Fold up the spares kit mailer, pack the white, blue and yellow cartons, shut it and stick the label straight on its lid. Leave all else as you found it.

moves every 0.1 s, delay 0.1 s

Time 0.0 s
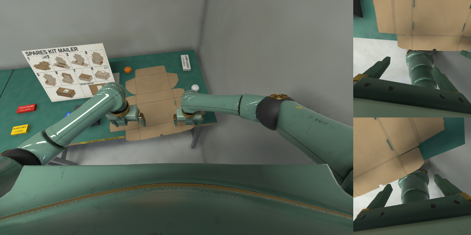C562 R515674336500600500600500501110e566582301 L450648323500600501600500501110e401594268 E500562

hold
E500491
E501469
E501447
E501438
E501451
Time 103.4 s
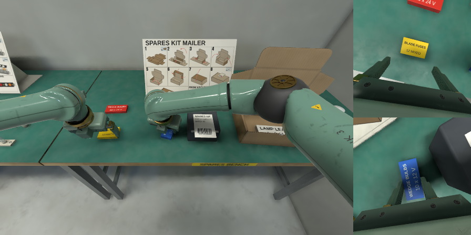C547 R492620350509594533596500472044e551544308 L431609335498597526600500506110e376545275 E500547

R500500500500500500490
R500500500500500500490
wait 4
R501478500
R502456500
R502444500
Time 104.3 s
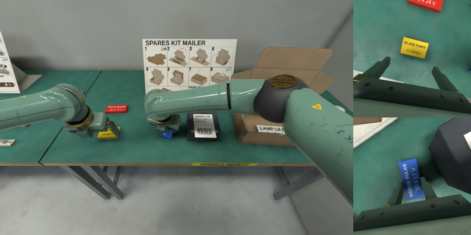C547 R493618350510594533596500472044e552543308 L431610335498597526600500506110e376545275 E500547

R505447500
R518461504500497500500
R535476507500494500500
R547488507500494500500
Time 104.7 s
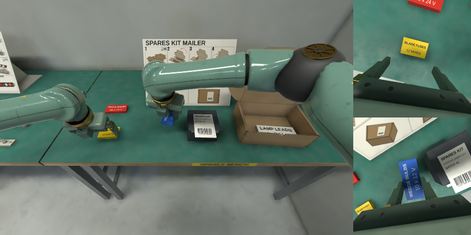C547 R496597351509594533596500473044e558530309 L431610335498596526600500506110e376545275 E500547

R552493505499495499500
R553496504499496499500
R554496503500497500500
R554496501500497500500
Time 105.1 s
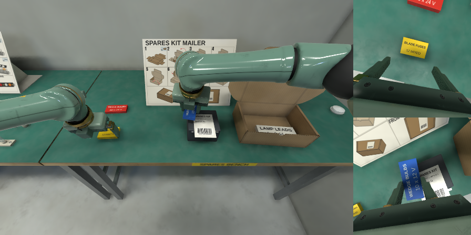C547 R516594353506594534598500481044e578529307 L431610335498597526600500506110e376545275 E500547

R554496501500497500500
R554497501500497499500e542499480
R554498500499497499500
R554497500
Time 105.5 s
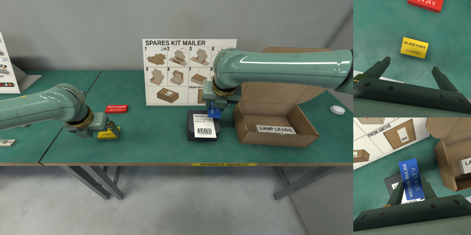C547 R539593354504594534599500486044e598529299 L431609335498597526600500506110e376545275 E500547

R553498499500498500500
R553498500500498500500
R554498499500498500500
R554498499500498500500
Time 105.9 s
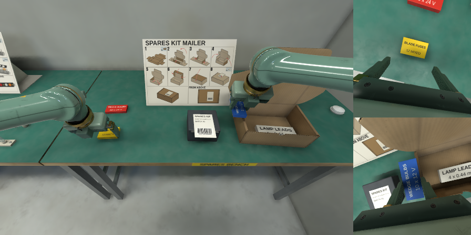C547 R561592354503594534599500490044e614531288 L431610335498597526600500506110e376545275 E500547

R550498499
R532498499500499499500
hold
hold
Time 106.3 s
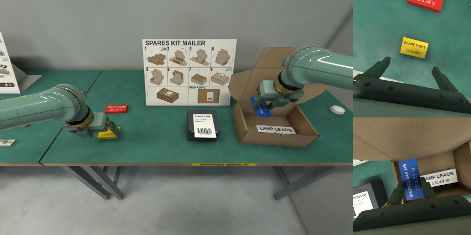C547 R580591354502594534600501492044e623533278 L431609335498596526600500506110e376545275 E500547

hold
R500518503
R499537506
R498545510
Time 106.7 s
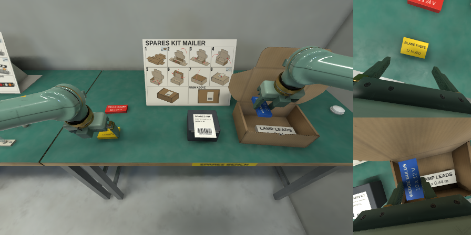C547 R581593354503594534600500492044e623534279 L431610335498596526600500506110e376545275 E500547

R498542512e491516510
R498537510e490514511
R499531507e492513508
R500526503e495512504
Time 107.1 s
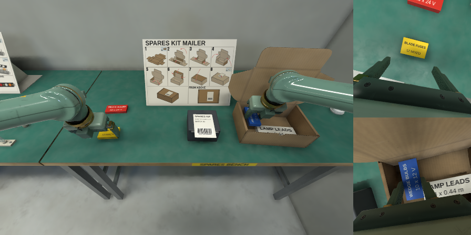C547 R580611359503594534600500492044e619541283 L431610335498597526600500506110e376545275 E500547

R500520500
R499511499
hold
hold
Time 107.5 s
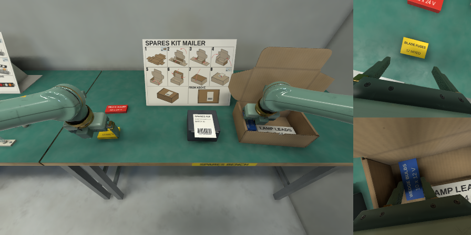C547 R580620360503594534600500492044e617545285 L431610335498596526600500506110e376545275 E500547

hold
R500501500500500501511
hold
hold
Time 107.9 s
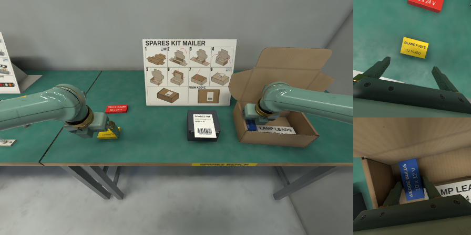C547 R580620360503594534600500492055e617545285 L431610335498597526600500506110e376545275 E500547

R500499499
hold
hold
hold
R500491500 L499505513
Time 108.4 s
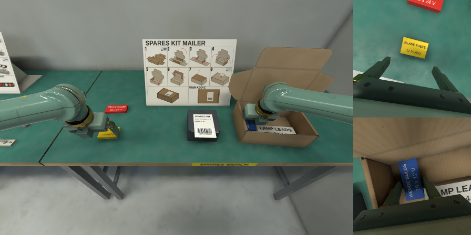C547 R580620360502594534600500492055e617545285 L431610335498597526600500506110e376545275 E500547

R500484500 L498511526500501500500
R500480500 L498515528
R500480499 L499517521
R500479496 L499519511
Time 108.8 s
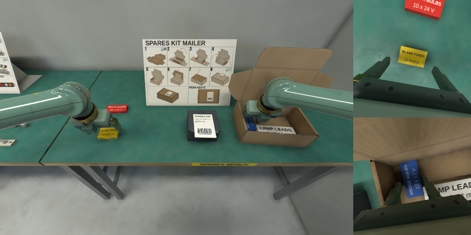C547 R580615360502594534600500492055e618543284 L430614343498597526600500505110e379548279 E500547

R501478494 L499519504500500500460
R501478493 L500513500500500500460
R501478493 L500504499501500500460
R500478493 L500500499501500500460
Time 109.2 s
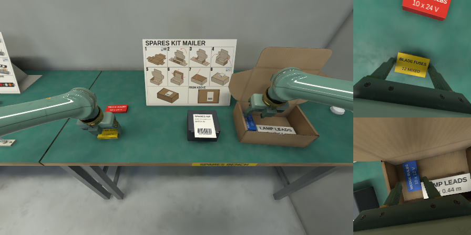C547 R580606358502594534600500492055e620539282 L430621346498597525600500505079e382551281 E500547

R501478493 L500500499500500500490
R500478493 L500500500500500500490
R500480493 L500500500500500500490
R501487496
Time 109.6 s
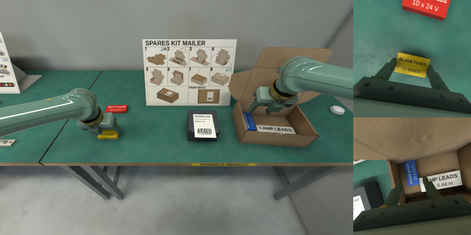C547 R580597355502594534600500492055e622536279 L430621346498597526600500505079e382551281 E500547

R500495499
R500499500
hold
hold
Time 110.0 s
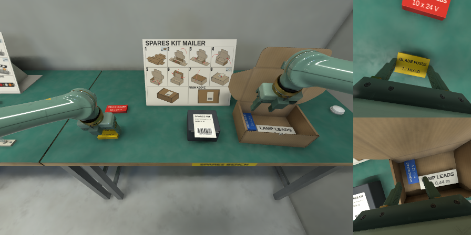C547 R580594354502594534600500492055e623534279 L430621346498597526600500505079e382551281 E500547

hold
R493497494498503500500 L500479500
R485495487496507501500 L500457500
R481493483494509502500e493489508 L500445500
R482494483494509502500e493488507 L503447499e498474502
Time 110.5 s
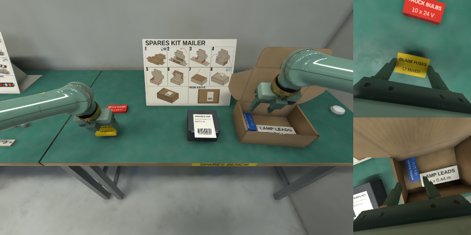C547 R578593352503595531599501487055e622533279 L430613346498597526600500505079e381548280 E500547

R482494484494509502500 L517460499500499500500
R482495484494509502500 L534475500500498500500
R482495484494509502500 L546486499500498500500
R482495484494509502500 L551491499500497500500
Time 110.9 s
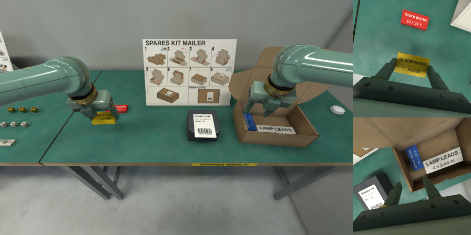C547 R570590345504597523597502474055e619529283 L437596346498597526600500507079e383540284 E500547

R481494484494509502500 L552493499500497500500
R481494484494509503500 L552493499500497500500
R482494484494509502500 L553492499500497499500
R482494484494509502500 L553493498500497499500
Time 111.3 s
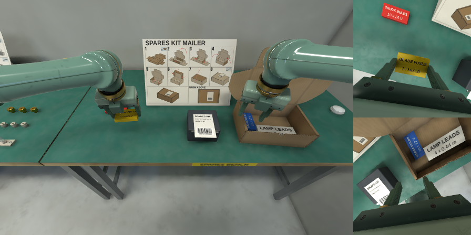C547 R562588338503599514592502461055e616525285 L459593345497597526599500511079e397536296 E500547

R482494484494509502500 L553493498501498500500
R482494484494509502500 L553493499501498500500
R482494483494509502500 L553492499500497500500
R483494484495508502500 L549493498500497499500
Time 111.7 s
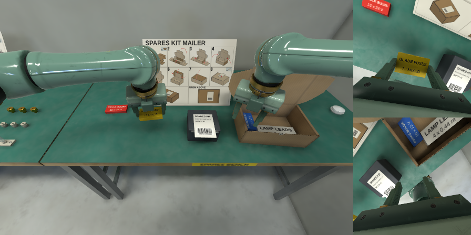C547 R555586332502600505586501449055e612521288 L481590345496597526599501515079e415532305 E500547

R489496490497505502500 L531496499
R495498496 L511498499
hold
hold
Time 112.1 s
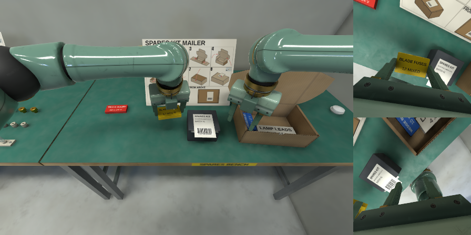C547 R550584327500600500582500442055e610519289 L494589345495597526598500518079e428530308 E500547

hold
hold
R501500499
hold
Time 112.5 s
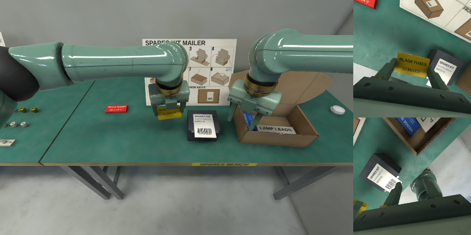C547 R550585327500600500582500443055e610519289 L494589345496597526598500518079e428531307 E500547

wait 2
B500498499
B501491495
B502480490
L503499500500500501500 B504469485
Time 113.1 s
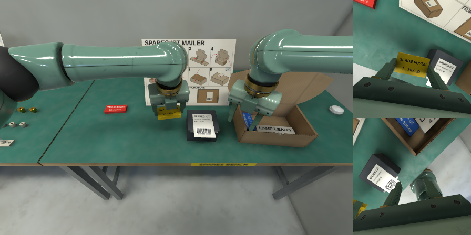C547 R550584327500600500582500443055e611519289 L495589345496597526598499518079e428531308 E500547

B505459481
B505451477
B505444473
B506440470
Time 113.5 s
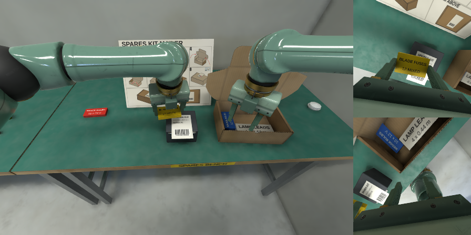C547 R550585327500600500582500443055e611519289 L494589345495597525598500518079e428530307 E500547

B506436469
B506435469
B506436469
B506439470
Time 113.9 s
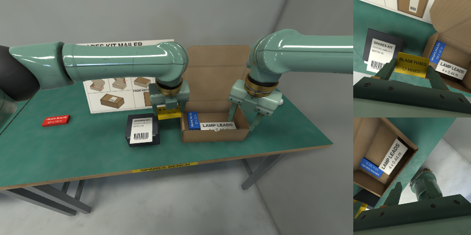C547 R550585327500600500582500443055e610519289 L494589345495597525598500518079e428530307 E500547

B506444473
B505451477
B504459481
B504469485
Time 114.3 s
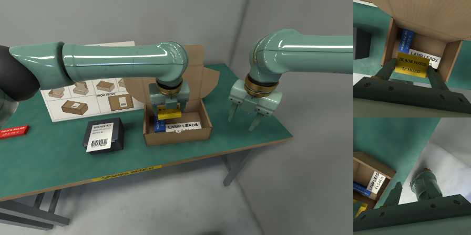C547 R550585327500600500582500443055e610519289 L494589345495597525598500518079e427530307 E500547

B503480490
B501491495
hold
hold
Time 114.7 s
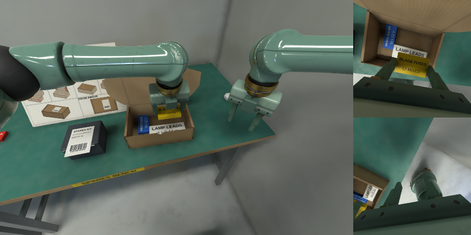C547 R550585327500600500582500443055e610519289 L494589345495597525598501518079e427530307 E500547

hold
hold
hold
hold
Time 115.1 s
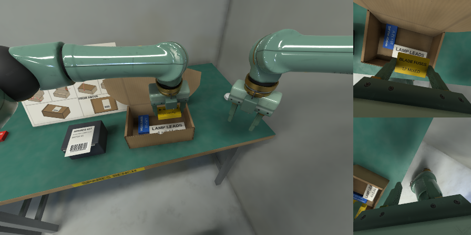C547 R550585327500600500582500443055e610519289 L494589345495597526598500518079e428530307 E500547

L498502514
L496505528
L495507535500501500500
L496506533
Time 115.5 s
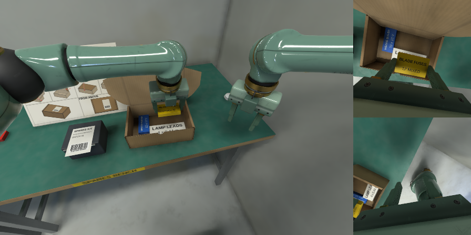C547 R550585327500600500582500443055e610519289 L494590350495597525598500518079e429532308 E500547

L498503521
hold
hold
L499499499
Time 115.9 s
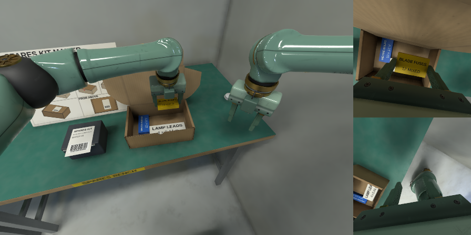C547 R550585327500600500582500443055e610519289 L492592359495597525599500517079e432535308 E500547

L499502500
L500518503
L499536506
L498544510
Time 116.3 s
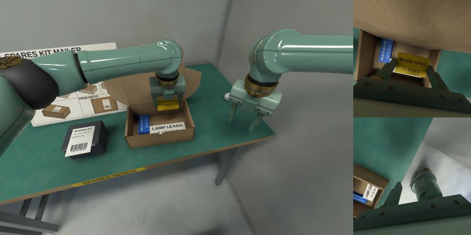C547 R550585327500600500582500443055e610519289 L492594360495597526599500517079e433537308 E500547

L497542512
L498536511
L499531508
L499525504
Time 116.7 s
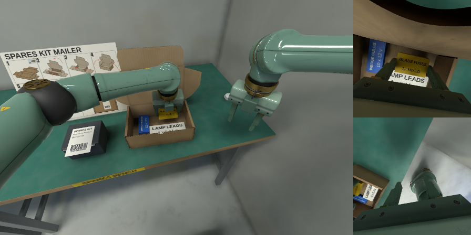C547 R550585327500600500582500443055e610519289 L492612365495597525599500517079e436548308 E500547

L499520501
L500511500
L500504499
hold
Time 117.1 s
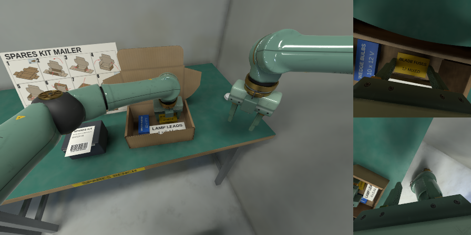C547 R550585327500600500582500443055e610519289 L491620366495597526599500517079e438553307 E500547

hold
L500500500
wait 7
L500500500500500500511
hold
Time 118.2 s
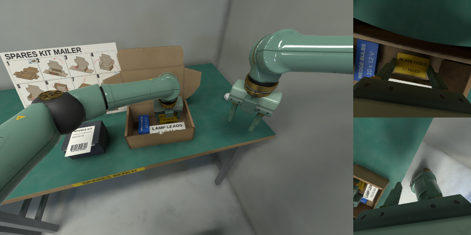C547 R550585327500600500582500443055e610519289 L491620366495597526599500517079e438553307 E500547

hold
L500499499
hold
hold
hold
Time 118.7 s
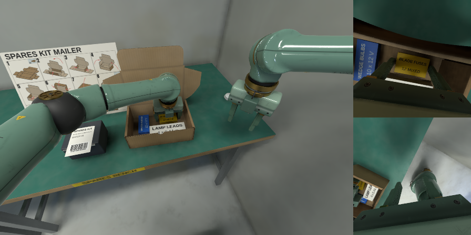C547 R550585327500600500582500443055e610519289 L491620366495597526599500517090e438553307 E500547

hold
hold
L500498499
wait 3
L501481498
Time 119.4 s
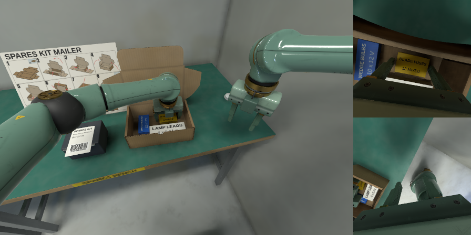C547 R550585327500600500582500443055e610519289 L491620366495597526599500517090e438553307 E500547

L502462495
L503449489
L501450483
L492458478498500500500
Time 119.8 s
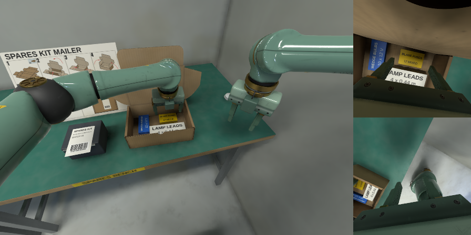C547 R550585327500600500582500443055e610519289 L492604363496596526599500517090e435546308 E500547

L480469473497501499500
L468481468495503499500
L460489465494503500500
L457492464493503500500
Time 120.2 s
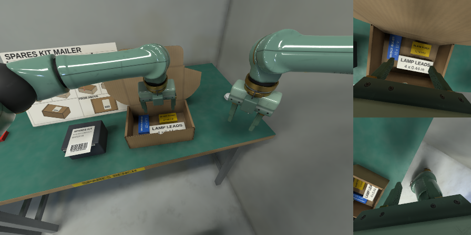C547 R550585327500600500582500443055e610519289 L483593352497597522599499514090e422537307 E500547

L457493463493503500500
L457493463494504500500
L457494463494504500500
L457494463493503500500
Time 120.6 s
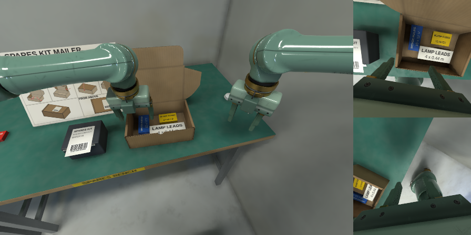C547 R550585327500600500582500443055e610519289 L465590337499599515600500509090e402534299 E500547

L456493463493503500500
L456493463493503500500
L457493463493504500500
L457493463493504500500
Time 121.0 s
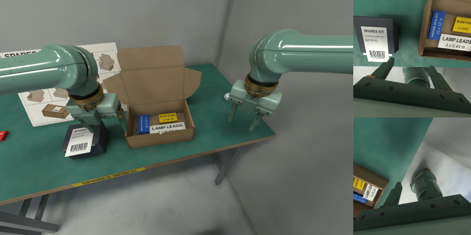C547 R550585327500600500582500443055e610519289 L447587322500600507600500504090e385533285 E500547

L460494466494503500500
L474497477496502500500
hold
L499499498
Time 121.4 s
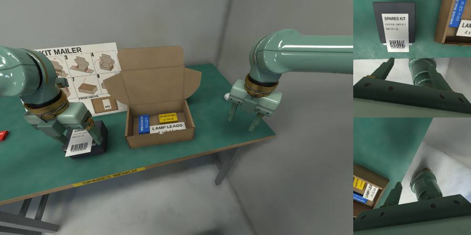C547 R550585327500600500582500443055e611519289 L434586311501600501600499500090e373533270 E500547

hold
R500499499
R500493499e500493498 L499494499e501494499
R501484499e498483496 L500485499e502486498
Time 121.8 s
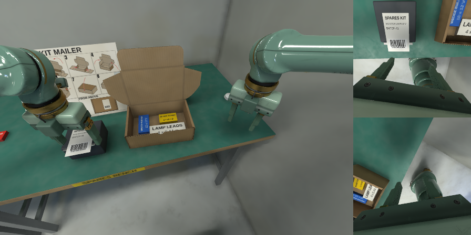C547 R550585327500600500582500443055e610519289 L433585311500600500600500500090e373532270 E500547

R500477498501500500500e497475494 L500477499e503478497
R500475498e496473494 L500475498e502477496
R500478500e496475495 L500477499e503477497
R500484501e496480497 L500484500e503482498
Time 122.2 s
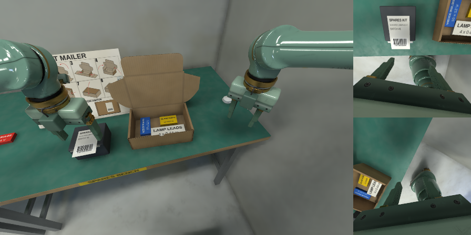C547 R550583331500600501582501443055e609519291 L433585315500600501600500500090e374533273 E500547

R500492500499500500500e497489499 L500492501e503490500
hold
R500501500
L500499500500500500500
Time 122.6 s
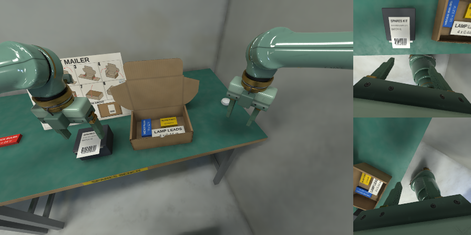C547 R550585333500600500582500443055e608518292 L433586316500600500600500500090e374533274 E500547

hold
hold
B501499509
B504498525
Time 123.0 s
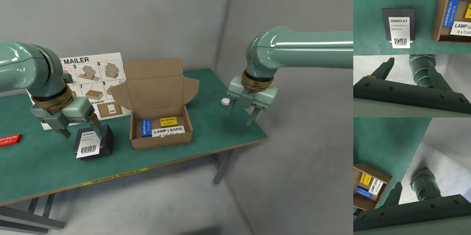C547 R550585333500600500582500443055e608518291 L433586316500600500600500500090e374533274 E500547

B506496541
B507495549
B507496547
B506497535
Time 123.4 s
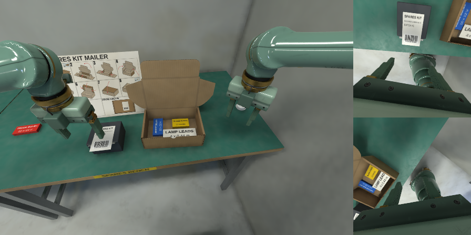C547 R550585333500600500582500443055e609518289 L433586316500600500600500500090e375533275 E500547

B503498517
hold
hold
hold
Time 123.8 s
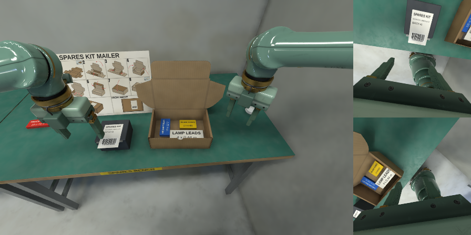C547 R550585333500600500582500443055e608518292 L433586316500600500600500500090e374533274 E500547

hold
R500498499502493501485 L505492507501505499460
R500497498503485502500 L512483514503511497460
R501496497504482502500 L515479518504513496464
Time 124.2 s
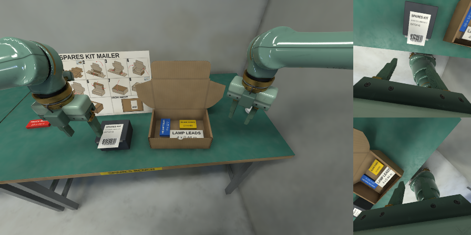C547 R550585333499600502586502448040e609518291 L435584318501600501600499496061e375532274 E500547

R500497498504481502500 L514479518503513497500
R500496499504481502500 L513481518503513497500
R500497501504482502500 L514482517504513496500
R500496502504482502500 L514483517504513496500
